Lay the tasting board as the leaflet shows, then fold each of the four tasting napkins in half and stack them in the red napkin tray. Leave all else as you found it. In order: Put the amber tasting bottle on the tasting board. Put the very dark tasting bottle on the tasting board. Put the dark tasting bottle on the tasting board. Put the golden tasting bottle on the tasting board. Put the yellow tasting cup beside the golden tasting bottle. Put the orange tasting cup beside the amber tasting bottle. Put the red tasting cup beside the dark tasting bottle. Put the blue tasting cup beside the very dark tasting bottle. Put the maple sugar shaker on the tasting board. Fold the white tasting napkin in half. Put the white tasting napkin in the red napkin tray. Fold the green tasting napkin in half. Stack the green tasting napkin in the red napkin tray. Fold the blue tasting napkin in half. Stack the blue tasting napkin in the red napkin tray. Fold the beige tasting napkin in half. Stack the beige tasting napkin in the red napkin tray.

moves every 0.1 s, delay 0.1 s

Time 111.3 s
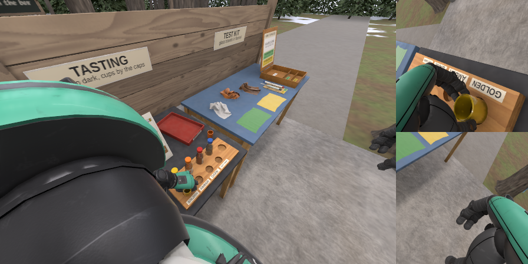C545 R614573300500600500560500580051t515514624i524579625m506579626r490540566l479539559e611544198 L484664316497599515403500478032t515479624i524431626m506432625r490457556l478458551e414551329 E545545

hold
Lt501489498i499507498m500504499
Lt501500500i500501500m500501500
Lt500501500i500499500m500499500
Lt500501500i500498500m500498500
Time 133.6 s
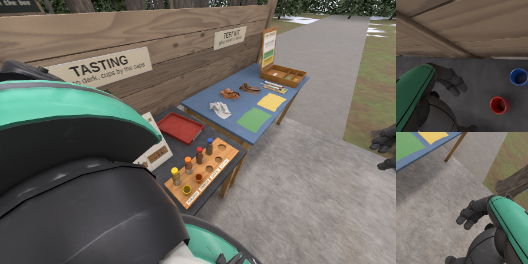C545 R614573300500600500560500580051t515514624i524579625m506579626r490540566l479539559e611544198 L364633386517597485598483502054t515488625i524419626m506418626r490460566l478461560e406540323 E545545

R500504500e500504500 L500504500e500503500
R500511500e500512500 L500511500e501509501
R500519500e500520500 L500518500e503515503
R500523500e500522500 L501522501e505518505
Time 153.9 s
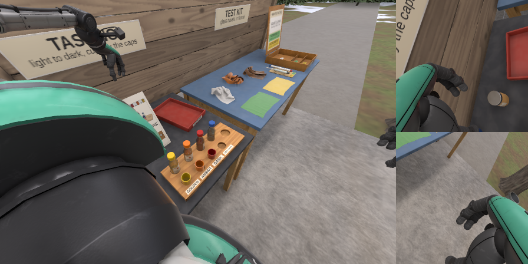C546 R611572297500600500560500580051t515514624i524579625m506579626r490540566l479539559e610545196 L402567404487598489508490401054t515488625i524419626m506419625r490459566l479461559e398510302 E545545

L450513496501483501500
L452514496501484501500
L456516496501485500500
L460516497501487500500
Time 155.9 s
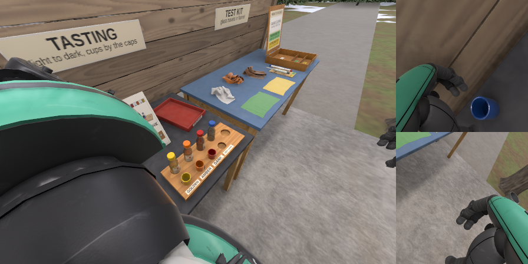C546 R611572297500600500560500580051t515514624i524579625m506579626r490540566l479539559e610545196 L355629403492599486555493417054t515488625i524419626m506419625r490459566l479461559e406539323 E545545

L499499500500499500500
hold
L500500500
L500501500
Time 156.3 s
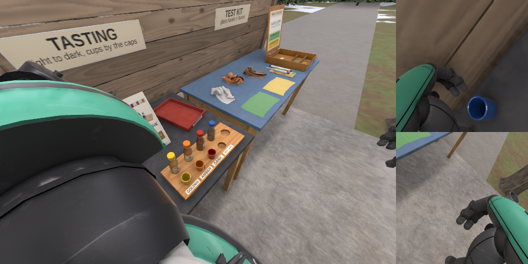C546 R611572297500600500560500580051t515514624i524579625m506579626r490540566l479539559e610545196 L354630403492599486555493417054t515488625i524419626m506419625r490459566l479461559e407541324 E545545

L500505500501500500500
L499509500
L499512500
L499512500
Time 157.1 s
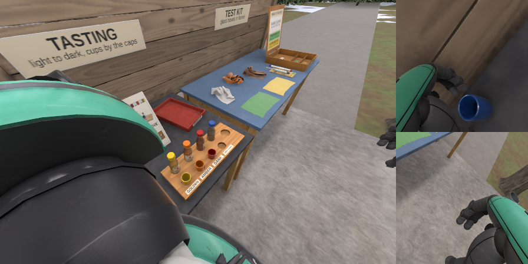C546 R611572297500600500560500580051t515514624i524579625m506579626r490540566l479539559e610545196 L354637403492599487555493417054t515488625i524419626m506419625r490459566l479461559e411547327 E545545

hold
hold
L500500500
hold
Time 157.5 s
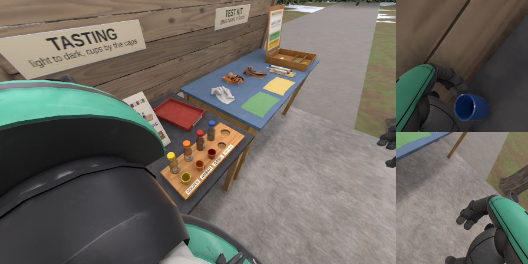C546 R611572297500600500560500580051t515514624i524579625m506579626r490540566l479539559e610545196 L354639403492599487555493417054t515488625i524419626m506419625r490459566l479461559e412549328 E545545

hold
Lt500497500i499503499m500502500
Lt500495500i499505499m500505500
Li500505500
Lt500496500i500505500m500505500
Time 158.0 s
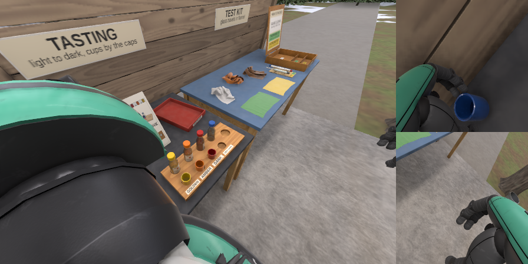C546 R611572297500600500560500580051t515514624i524579625m506579626r490540566l479539559e610545196 L354639403492599487555493417049t515485625i523422625m506421625r490459566l479461559e412549328 E545545

Lt500496500i500505500m500504500
Lt500496500i500505500m500504500
Lt500496500i500505500m500504500
Lt500496500i501500500m500504500
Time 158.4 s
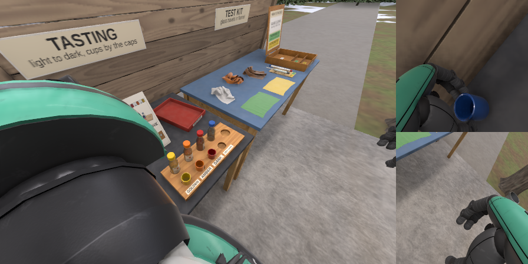C546 R611572297500600500560500580051t515514624i524579625m506579626r490540566l479539559e610545196 L354639403492599487555493417038t515480625i524427625m506426625r490459566l479461559e412549328 E545545

Lt500500499i500499500m500504500
Lm500504501
Lt500498500i499502500m501500500
Lt501489499i499505499m500502499r500500498l500500499
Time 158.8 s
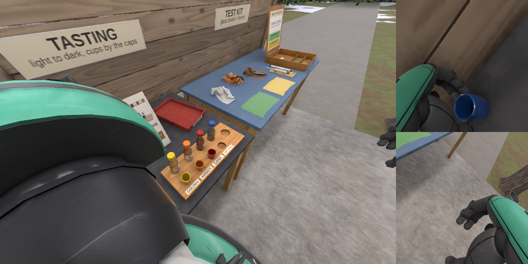C546 R611572297500600500560500580051t515514624i524579625m506579626r490540566l479539559e610545196 L354639403492599487555494417036t515480624i524427626m506431625r490459566l479461559e412549328 E545545

Lt501485498i499507499m500504498r500500497l500500497
Lt501488498i500506499l501500497
Lt501487497i500507498m500505498r500500497
Lt501485496i499508498m500506497r500500497l501499498
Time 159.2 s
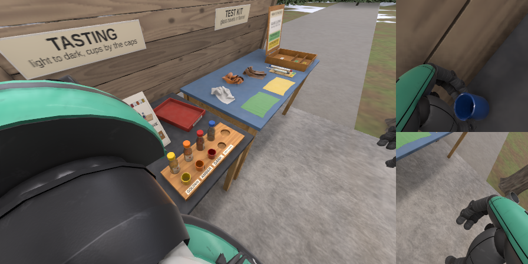C546 R611572297500600500560500580051t515514624i524579625m506579626r490540566l479539559e610545196 L354639403492599487555493417033t515478624i524428626m506430625r490459563l479461557e412549328 E545545

Lm500507498l500500498
Lt501485497i499509499r500500497l500500498
Lt502484497l500500498
L500499500i499509498r500499497l500499498
L500496500t502483496m499507497r500499497l500499498
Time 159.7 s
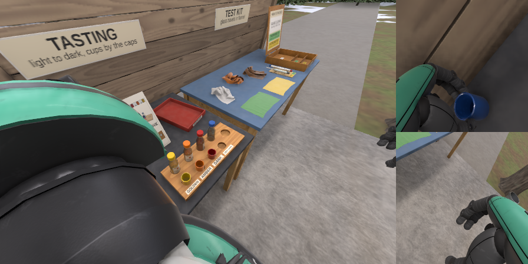C546 R611572297500600500560500580051t515514624i524579625m506579626r490540566l479539559e610545196 L354639403492599487555494417033t515477624i524428626m507431625r490460560l479460554e412549328 E545545

L500491500i499510498m499508497l500499498
L500484499500501500500t502482496r500499498
L500478499l500499499
L500474499t502481495i498511497r500499499
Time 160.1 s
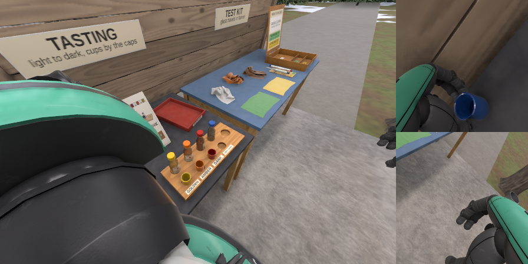C546 R611572297500600500560500580051t515514624i524579625m506579626r490540566l479539559e610545196 L354636403492599487555493417032t515477624i524428626m506431625r490459557l478459551e410545326 E545545

L500471499t502480495m500508497r500499499
L501465499500502500500t502479494m500509497e488475486
L502459499500504500500e488471484
L504453499500505500500e487472480
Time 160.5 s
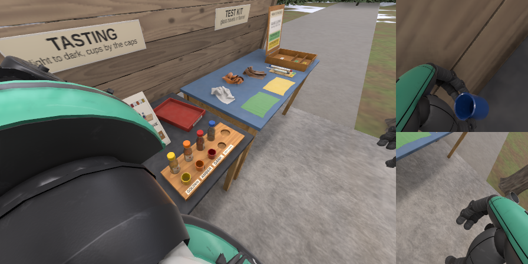C546 R611572297500600500560500580051t515514624i524579625m506579626r490540566l479539559e611545196 L354624403491599487554494416032t515477624i523428625m506431625r490457556l478458551e404536321 E545545

L506449498500506499500e487474478
L507448497500508499500
L508449497500509500500
L509454497500510500500
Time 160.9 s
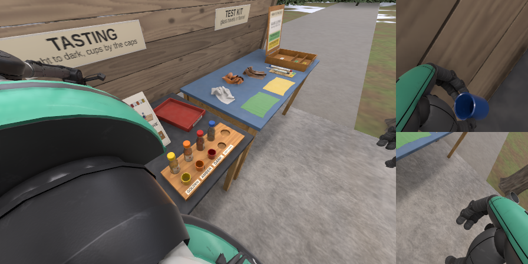C546 R611572297500600500560500580051t515514624i524579625m506579626r490540566l479539559e610545196 L356603403490599488546494412032t515477624i523428625m506431625r490457556l478458551e399524312 E545545

L509461497499509499500
L506477498499506499500
L502492499
hold
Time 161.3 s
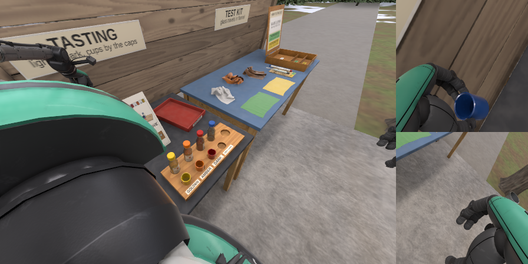C546 R611572297500600500560500580051t515514624i524579625m506579626r490540566l479539559e610545196 L360587402488599489535494407032t515477624i523428625m506431625r490457556l478458551e397518306 E545545

hold
hold
L507491499500504500500
L514482497501508500500
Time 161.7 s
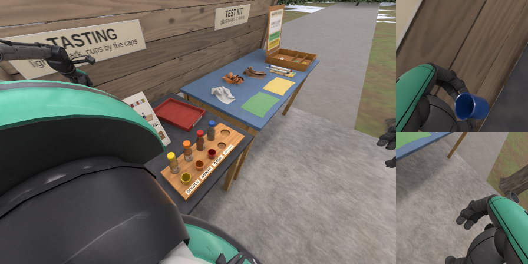C546 R611572297500600500560500580051t515514624i524579625m506579626r490540566l479539559e611545196 L360587402489599489535493407032t515477624i523428625m506431625r490457556l478458551e397518305 E545545

L520478496501511499500
L525480495500513499500t501480495
L531482495499514500500
L537483496500515500500
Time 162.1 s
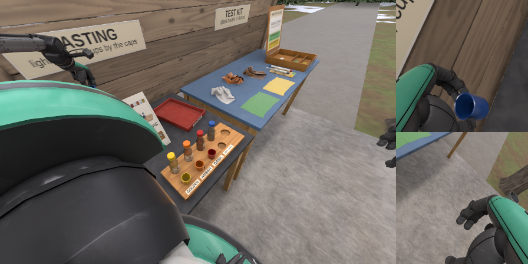C546 R611572297500600500560500580051t515514624i524579625m506579626r490540566l479539559e610545196 L368579401488599491520494402032t515477624i523428625m506431625r490457556l478458551e395515300 E545545

L542484495500517500500
L546485494500518500500
L549486493500518499500
L550488493500517499500e500494492
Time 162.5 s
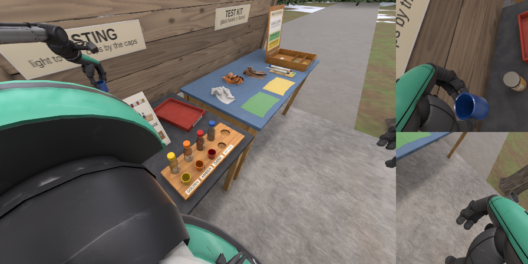C546 R611572297500600500560500580051t515514624i524579625m506579626r490540566l479539559e610545196 L385572399485599494496494400032t515477624i523428625m506431625r490457556l478458551e394512294 E545545

L551490492499517499500
L551492492499517500500
L550493492500516499500
L548495492500514499500
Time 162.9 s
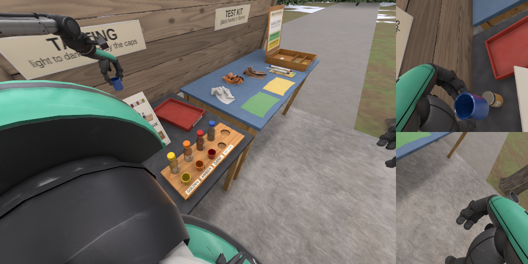C546 R611572297500600500560500580051t515514624i524579625m506579626r490540566l479539559e610545196 L407568396484599498471493404032t515477624i523428625m506431625r490457556l478458551e394510291 E545545

L545497491500513499500
L543500490499512500500
L542502490499511500500
L542504490500510499500
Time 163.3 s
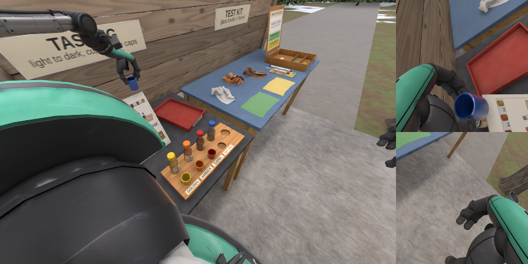C546 R611572297500600500560500580051t515514624i524579625m506579626r490540566l479539559e610545196 L426567392484599501453493412032t515477624i523428625m506431625r490457556l478458551e394510291 E545545

L542504489500510499500
L541506488500509500500
L541508488500509500500
L541509488500509499500
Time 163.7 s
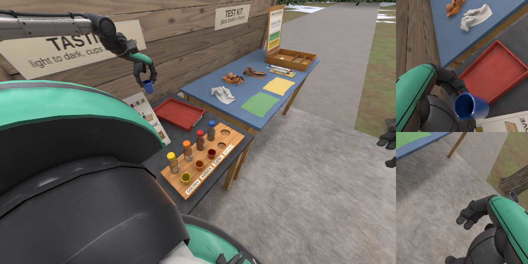C546 R611572297500600500560500580051t515514624i524579625m506579626r490540566l479539559e610545196 L444569387484599503441493420032t515477624i523428625m506431625r490457556l478458551e395510294 E545545

L542510488500509499500
L541511488500508500500
L541512487500508500500
L540512486500508500500
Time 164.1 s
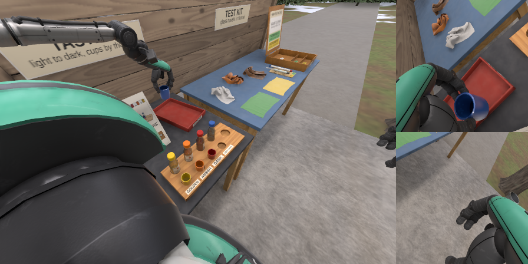C546 R611572297500600500560500580051t515514624i524579625m506579626r490540566l479539559e610545196 L462573382485599505431493428032t515477624i523428625m506431625r490457556l478458551e396511300 E545545

L540512486500508499500
L540513486500507499500
L539513485500507500500
L538513484500507500500
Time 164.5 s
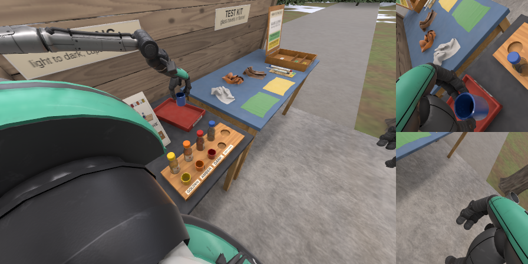C546 R611572297500600500560500580051t515514624i524579625m506579626r490540566l479539559e610545196 L479579376486599507423493436032t515477624i523428625m506431625r490457556l478458551e400515309 E545545

L539513483500507500500
L540513481500507499500
L541513478500506499500
L542514476500505500500
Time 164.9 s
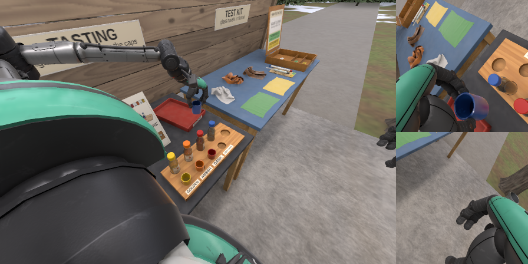C546 R611572297500600500560500580051t515514624i524579625m506579626r490540566l479539559e610545196 L496585369487599508417493445032t515477624i523428625m506431625r490457556l478458551e404523319 E545545

L542515476501505500500
L540517477501506500500
L534519482500506499500
L527522488500506499500
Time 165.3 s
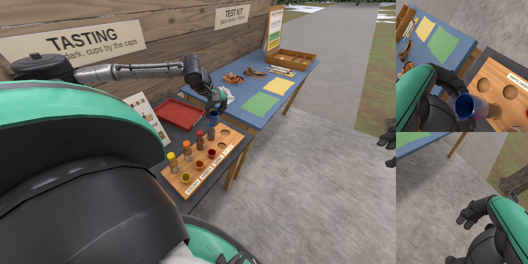C546 R611572297500600500560500580051t515514624i524579625m506579626r490540566l479539559e610545196 L514592359487599509413493452032t515477624i523428625m506431625r490457556l478458551e414539330 E545545

L519526496500506500500
L513531503500507500500
L510538507500508500500
L509544508500508500500
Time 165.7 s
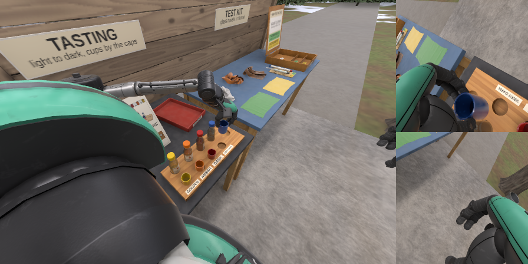C546 R611572297500600500560500580051t515514624i524579625m506579626r490540566l479539559e610545196 L523603356488599510409493460032t515477624i523428625m506431625r490457556l478458551e421551334 E545545

L506544507501506500500
L504540504501504499500
L501533502
L499527501
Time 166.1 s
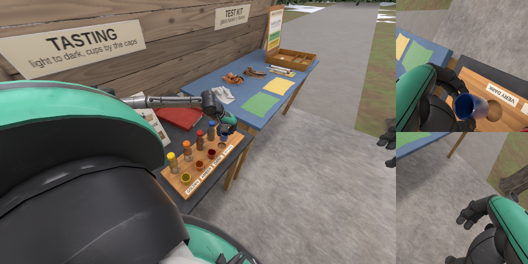C546 R611572297500600500560500580051t515514624i524579625m506579626r490540566l479539559e610545196 L526621359489599511405493468032t515477624i523428625m506431625r490457556l478458551e425559334 E545545

L498519501500500500500
L499513501
L499507501
hold
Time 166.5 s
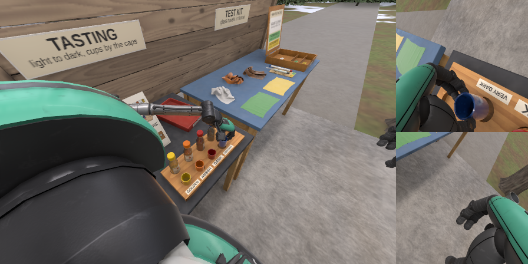C546 R611572297500600500560500580051t515514624i524579625m506579626r490540566l479539559e610545196 L525630359489599511405493469032t515477624i523428625m506431625r490457556l478458551e426562333 E545545

hold
hold
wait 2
L500502500
L500505500
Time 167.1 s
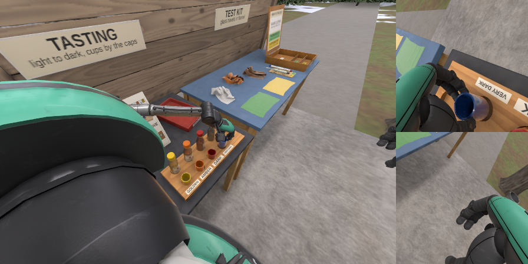C546 R611572297500600500560500580051t515514624i524579625m506579626r490540566l479539559e610545196 L525631360490599511405493469032t515477624i523428625m506431625r490457556l478458551e426562333 E545545

L500507500
L501506500
L500506500
L500507500
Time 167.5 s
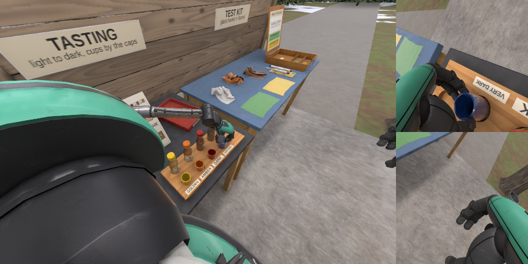C546 R611572297500600500560500580051t515514624i524579625m506579626r490540566l479539559e610545196 L525634360490599511405493469032t515477624i523428625m506431625r490457556l478458551e426564333 E545545

L500506500
L500504500
L500502500
hold
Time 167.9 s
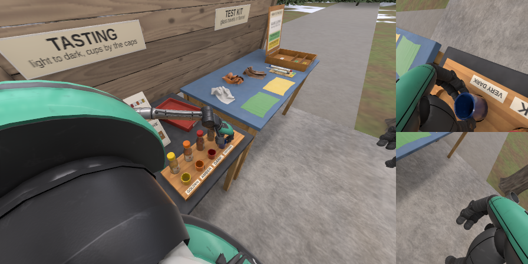C546 R611572297500600500560500580051t515514624i524579625m506579626r490540566l479539559e610545196 L525636360489599511405493469032t515477624i523428625m506431625r490457556l478458551e427565333 E545545

hold
hold
Lt500490498i500506499m500505499
Lt499500500i500501500m500501500
Lt500501500i500499500m500499500
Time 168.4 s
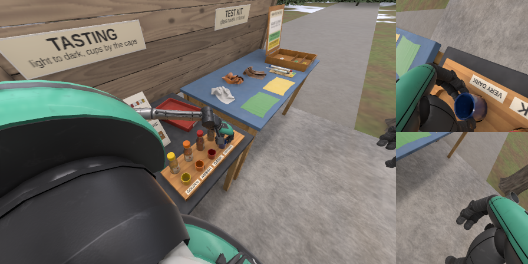C546 R611572297500600500560500580051t515514624i524579625m506579626r490540566l479539559e610545196 L525636360489599511405493469033t515477624i524428625m506431625r490457556l478458551e427565333 E545545

Lt500501500i500498500m500498500
Lt501501500i500497500m500498500
Lt500502500i500497500m500497500
Lt500508500i500492500m500491500r500500503l500501503
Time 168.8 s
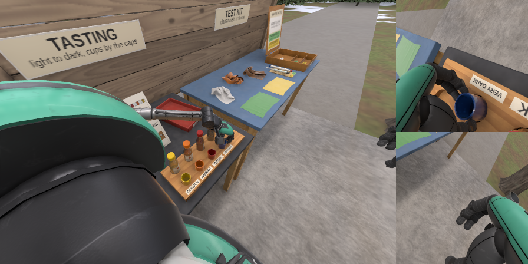C546 R611572297500600500560500580051t515514624i524579625m506579626r490540566l479539559e610545196 L525636360489599511405493469038t515480624i524425625m506428625r490457556l478458551e427565333 E545545

Lt500509500m500490500r500501504
Lr500502507l501502506
Ll501501503
Lr500499503l500500503
